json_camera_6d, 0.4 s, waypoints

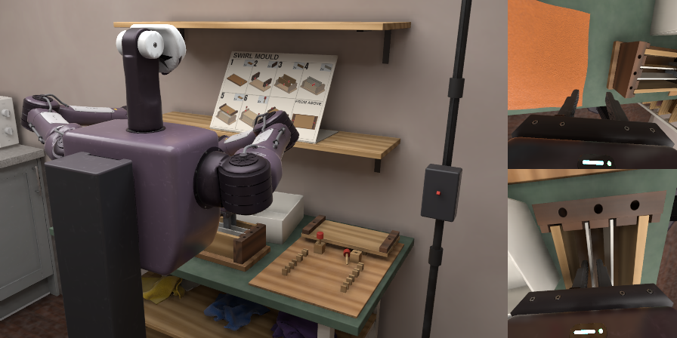R -76 204 1548, 1 95 30, -52 26 -82, 15. L -353 103 1626, 23 96 16, 83 -11 -55, 50. Base. Camera 1588, 0 -95 -30
{"right": {"position": [-0.076, 0.204, 1.548], "rotation": [0.857, 0.149, -0.493, -0.515, 0.259, -0.817], "gripper": 0.015}, "left": {"position": [-0.353, 0.103, 1.626], "rotation": [0.512, -0.262, 0.818, 0.827, -0.108, -0.552], "gripper": 0.050}, "base": [0.000, 0.000, 0.000]}

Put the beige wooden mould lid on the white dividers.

{"right": {"position": [-0.071, 0.144, 1.529], "rotation": [0.889, 0.132, -0.439, -0.459, 0.269, -0.847], "gripper": 0.022}, "left": {"position": [-0.353, 0.103, 1.626], "rotation": [0.512, -0.262, 0.818, 0.827, -0.107, -0.552], "gripper": 0.050}, "base": [0.000, 0.000, 0.000]}
